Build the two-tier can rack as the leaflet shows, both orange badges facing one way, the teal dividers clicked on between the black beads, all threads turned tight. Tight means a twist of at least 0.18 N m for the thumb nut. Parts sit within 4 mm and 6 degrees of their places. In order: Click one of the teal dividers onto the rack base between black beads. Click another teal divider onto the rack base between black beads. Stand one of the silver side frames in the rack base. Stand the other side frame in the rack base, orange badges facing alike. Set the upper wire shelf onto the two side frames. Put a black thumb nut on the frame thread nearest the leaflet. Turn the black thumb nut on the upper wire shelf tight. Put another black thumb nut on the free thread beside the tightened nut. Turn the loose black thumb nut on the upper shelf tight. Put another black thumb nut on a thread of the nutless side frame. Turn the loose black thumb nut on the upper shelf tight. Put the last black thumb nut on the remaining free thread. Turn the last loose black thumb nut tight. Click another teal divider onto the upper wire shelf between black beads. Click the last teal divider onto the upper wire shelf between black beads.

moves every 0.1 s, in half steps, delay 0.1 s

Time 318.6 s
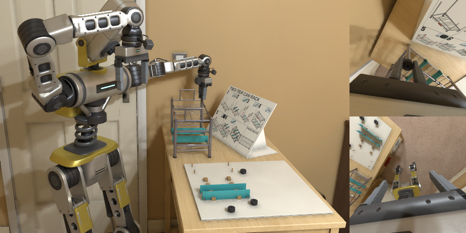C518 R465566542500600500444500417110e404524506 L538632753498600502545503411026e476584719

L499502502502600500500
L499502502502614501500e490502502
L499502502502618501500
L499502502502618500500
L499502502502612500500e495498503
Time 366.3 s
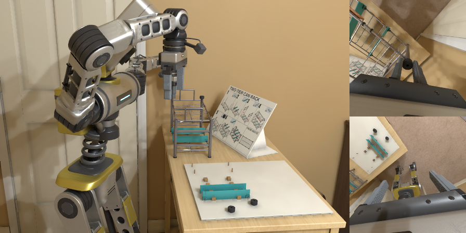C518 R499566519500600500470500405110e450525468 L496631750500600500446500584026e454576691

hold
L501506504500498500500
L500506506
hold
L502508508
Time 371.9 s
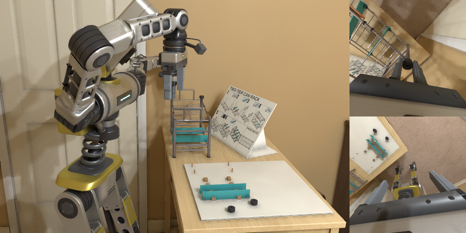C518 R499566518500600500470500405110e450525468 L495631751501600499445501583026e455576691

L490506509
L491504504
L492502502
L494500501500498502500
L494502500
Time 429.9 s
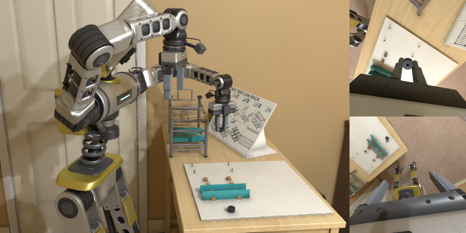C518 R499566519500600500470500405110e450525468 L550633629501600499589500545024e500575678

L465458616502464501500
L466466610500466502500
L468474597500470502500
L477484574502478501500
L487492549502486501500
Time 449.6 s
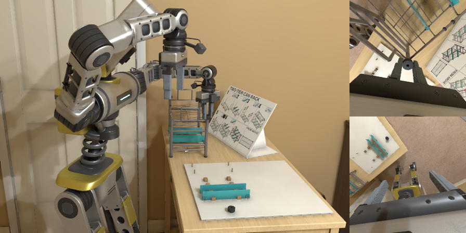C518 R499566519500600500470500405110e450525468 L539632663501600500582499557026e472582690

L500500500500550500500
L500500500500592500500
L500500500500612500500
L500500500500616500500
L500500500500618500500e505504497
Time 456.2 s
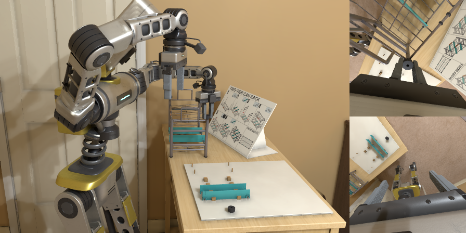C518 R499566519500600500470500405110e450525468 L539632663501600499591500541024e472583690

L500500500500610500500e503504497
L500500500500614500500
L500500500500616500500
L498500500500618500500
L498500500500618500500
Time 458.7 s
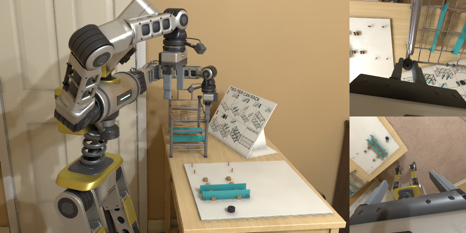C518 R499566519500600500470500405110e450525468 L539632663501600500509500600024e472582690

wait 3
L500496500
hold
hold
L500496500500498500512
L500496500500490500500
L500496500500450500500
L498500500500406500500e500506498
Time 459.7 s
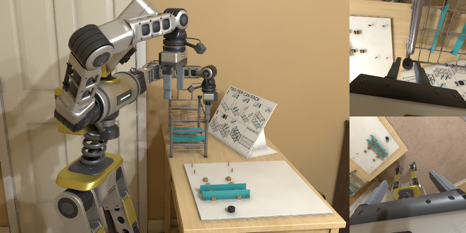C518 R499566519500600500470500405110e450525468 L539631663501600500501500600036e472582690

L500502500500388500500
L500502500500386500500
L500500500500384500500
L500500500500384500500
L500500500500386500500e501506498
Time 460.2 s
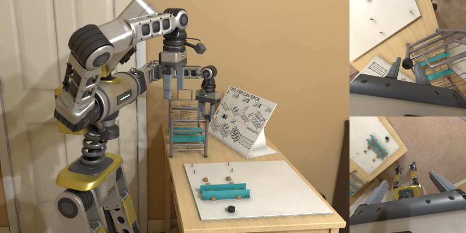C518 R499566519500600500470500405110e450525468 L539632663501600501413500550036e472582690

L498500500500386500500
L500500500500386500500
L498500500500384500500
L500500500500384500500
L500500500500384500500
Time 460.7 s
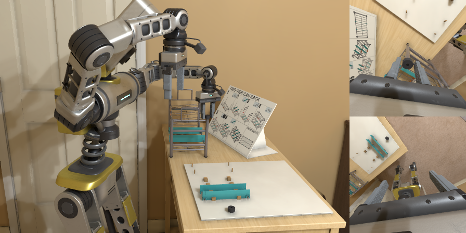C518 R499566519500600500470500405110e450525468 L538632663500600501415500447036e473582690

L500500500500384500500e498506499
L500500500500384500500
L500500500500386500500
L500500498500386500500
L500500500500386500500
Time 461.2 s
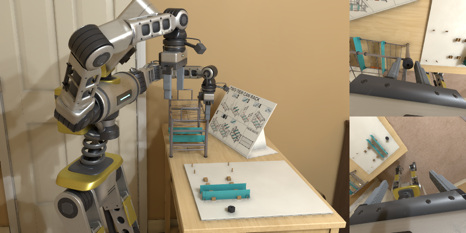C518 R499566519500600500470500405110e450525468 L538632663499600500507500400036e473582690

L500500500500386500500e498506499
L500500500500384500500
L502500500500384500500
L500500500500386500500
L500500500500386500500
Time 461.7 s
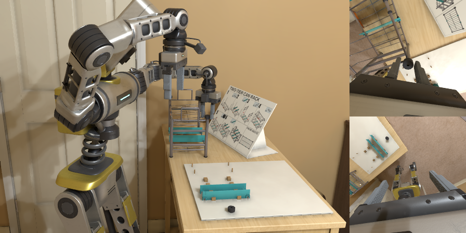C518 R499566519500600500470500405110e450525468 L539632663500600499592500460036e472583690

L500500500500384500500e500506498
L500500500500392500500
L500500500500432500500
hold
hold
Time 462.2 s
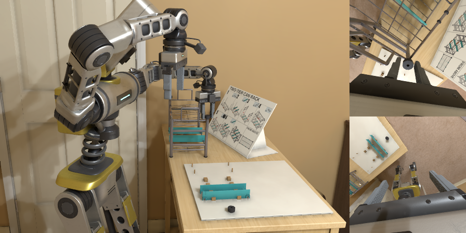C518 R499566519500600500470500405110e450525468 L539632663501600499591500542036e472583690

L500500500500500500500
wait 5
L500502500
hold
hold
hold
L500500500500502500464
L500500500500512500500
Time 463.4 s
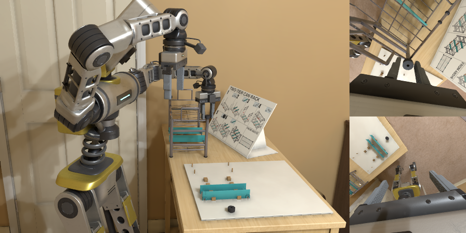C518 R499566519500600500470500405110e450525468 L539632663501600499591500542036e472583690

L500500500500550500500
L500500500500590500500
L500500500500608500500
L500500500500614500500
L500500500500616500500e505504497
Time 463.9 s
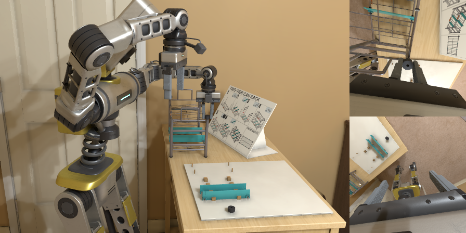C518 R499566519500600500470500405110e450525468 L539632663500600499599500486025e472582690

L500500500500616500500
L498500500500616500500
L498500500500616500500
L498500500500616500500
L498500500500616500500e501504498
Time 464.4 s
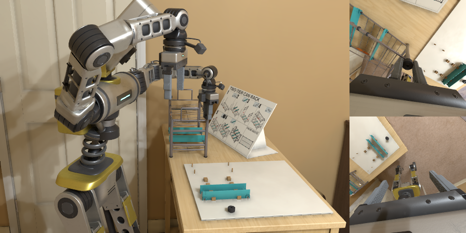C518 R499566519500600500470500405110e450525468 L539632663499600499533500406025e472582690

L498500500500614500500
L498500500500614500500
L498500500500616500500
L499500502500616500500
L499500502500616500500e498504499
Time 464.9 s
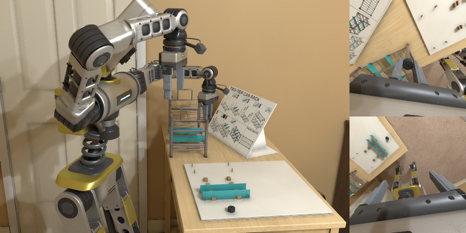C518 R499566519500600500470500405110e450525468 L539632662499600500432500427025e473582690

L499500502500616500500
L500500502500616498500
L500500502500616498500
L500500502500616498500e496506499
L500500502500616500500
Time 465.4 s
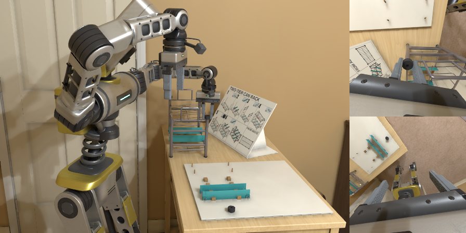C518 R499566519500600500470500405110e450525468 L539632662500600501404500526025e472582690

L500500502500618500500
L500500502500614500500
L498500500500586500500
L498500500500556500500
L498500500500544500500
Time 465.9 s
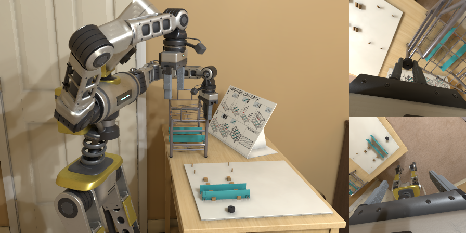C518 R499566519500600500470500405110e450525468 L539632663501600500468500595025e472582690

L500500500500542500500
L500500500500490500500
hold
hold
hold
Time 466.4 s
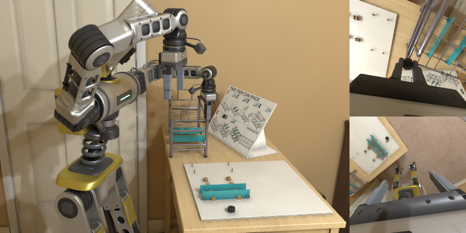C518 R499566519500600500470500405110e450525468 L539632663501600500481500598024e472582690

hold
L500500500500516500500
L500500500500534500500
L500500500500538500500
L500500500500530500500
L500500500500520500500
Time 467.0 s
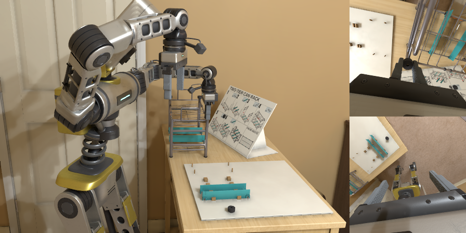C518 R499566519500600500470500405110e450525468 L539632663501600500496500600024e472582690

hold
hold
hold
hold
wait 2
L500500500500504500522
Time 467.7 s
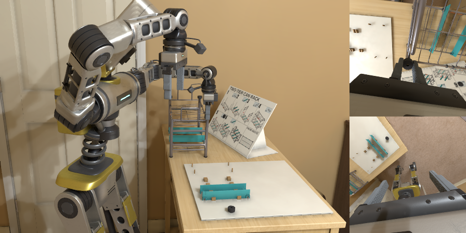C518 R499566519500600500470500405110e450525468 L539632662501600500503500600024e472582690

hold
hold
hold
L500488500500500500500
L500468498
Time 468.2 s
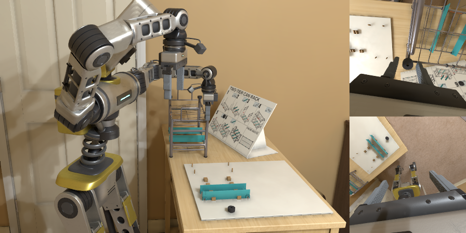C518 R499566519500600500470500405110e450525468 L539632663501600500505500600046e472582690

L502454477500486500500
L507450445500466500500
L510470415500446500500
L511504394500432500500
L511530386500424500500
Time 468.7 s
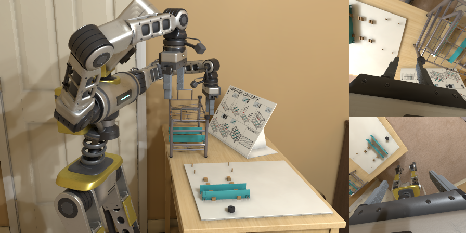C518 R499566519500600500470500405110e450525468 L540622649502600500475500597046e479580689

L511542386498424500500
L511546386498426500500e580490457
L510548384498426500500e583490446
L510548384500424500500e585494437
L513546386500424500500
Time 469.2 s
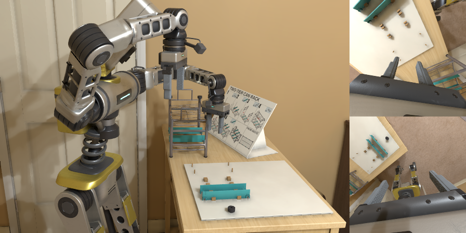C518 R499566519500600500470500405110e450524468 L543634617500600501418500558046e501577678

L513546387500426498500
L511548388498426499500
L511548388498424499500
L513546386500424500500
L513546386500426500500e548520395
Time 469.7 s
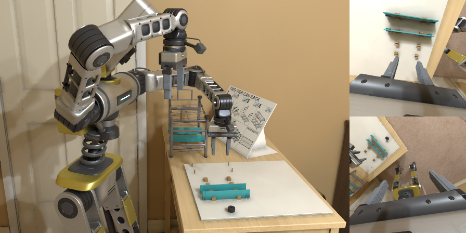C518 R499566519500600500470500405110e450525468 L547647586500600501400500491046e522580655

L513546386500426498500e538522389
L513546387500426498500
L513546387498426499500
L512542392498430499500
L510538401500436498500
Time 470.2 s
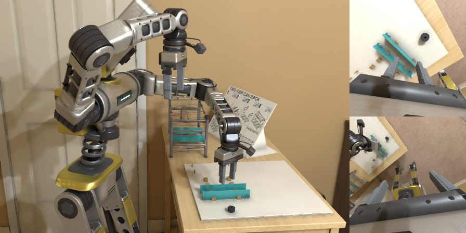C518 R499566519500600500470500405110e450525468 L550660554499600501429500430046e532588625

L509532419500448498500
L509524444500462498500
L507514471500478500500
L503504489
hold
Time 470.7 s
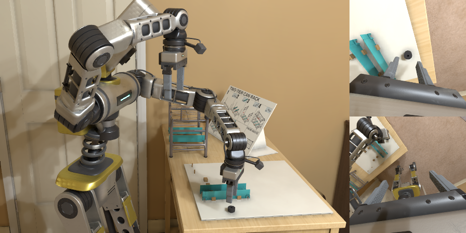C518 R499566519500600500470500405110e450525468 L552666538499600501459500409046e530594604

hold
hold
hold
L502516501500498498500
L504534501
L502546501500498498500
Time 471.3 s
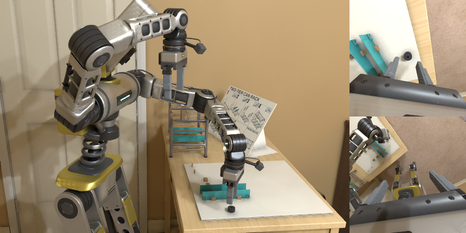C518 R499566519500600500470500405110e450525468 L552669538500600501459500409046e530595604

L504546499
L502540500500498500500
L500528500
L500514500
hold
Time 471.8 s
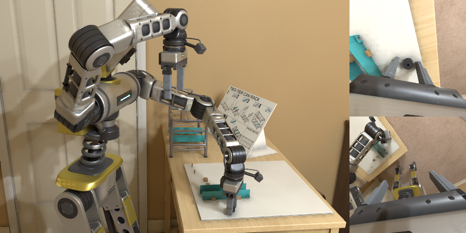C518 R499566519500600500470500405110e450525468 L553679538500600501461501408046e528600602

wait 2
L500500500500500500460
L500500500500500500460
L500500500500500500465
hold
L500488502
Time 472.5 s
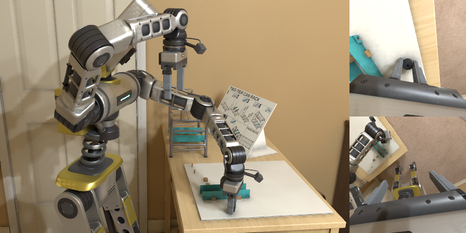C518 R499566519500600500470500405110e450525468 L553679538500600501461501408025e528601601

L499466504500498500500
L500444523500486500500
L497428552500468500500
L492426582498450500500
L487436604500436502500
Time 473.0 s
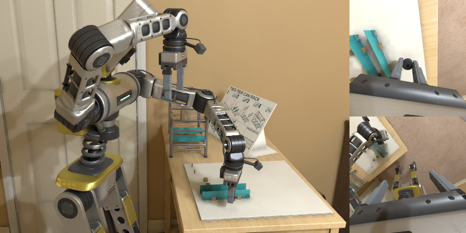C518 R499566519500600500470500405110e450525468 L552668544501600500472501404025e531594610

L484444615500430502500
L478448617500428502500e483466620
L471448616500428502500e471464616
L467448615502428501500
L463448614502428501500
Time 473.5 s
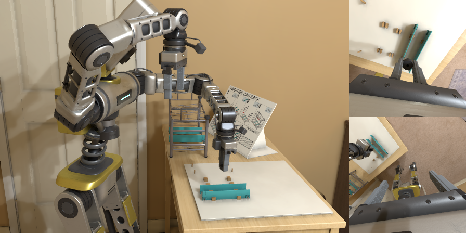C518 R499566519500600500470500405110e450525468 L547652574500600499535499406025e528585643

L460448613500428502500
L456448612500428502500
L453448611500428502500
L451448607500428502500
L444448607500428502500
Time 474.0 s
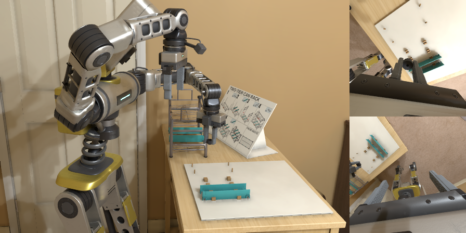C518 R499566519500600500470500405110e450525468 L536637604501600499586499449025e509579672

L442448605500430502500
L439446602500430502500
L436446600500428502500
L435448601500428502500e373524530
L430452600500428502500e369520518
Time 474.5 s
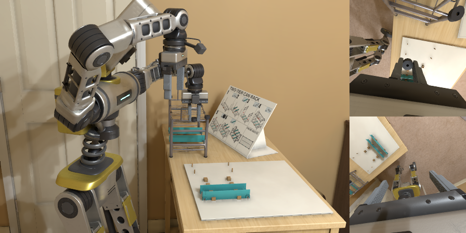C518 R499566519500600500470500405110e450525468 L519623632501600499599499513025e476580689

L426458599500426502500e357494507
L428480590501430504500e349470490
L437514578500440502500e355456474
L456538556502458500500e391456469
L476544529502480501500
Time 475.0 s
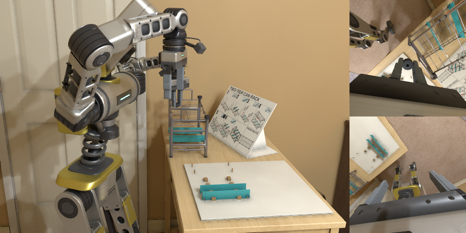C518 R499566519500600500470500405110e450525468 L500616657500600499571501570025e437577689

L492532508500494500500
L499516502500498500500
hold
hold
hold
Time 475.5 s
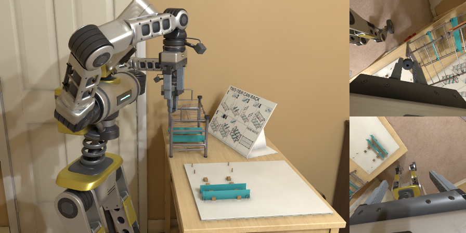C518 R499566519500600500470500405110e450525468 L497623661500600500564500577025e430574686

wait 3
L496510501
L493520504
L493520504
L498516500
L500510500
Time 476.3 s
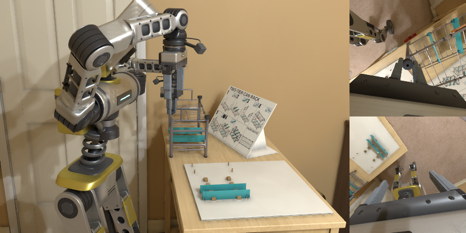C518 R499566519500600500470500405110e450525468 L496626661500600500564500577025e428574685

L500508500
L500506500
L500506500
L500508500
L500512498
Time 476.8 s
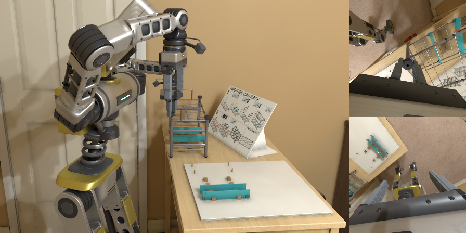C518 R499566519500600500470500405110e450525468 L496629661500600500564500577025e428574685

L500512500
L500510502
hold
hold
hold
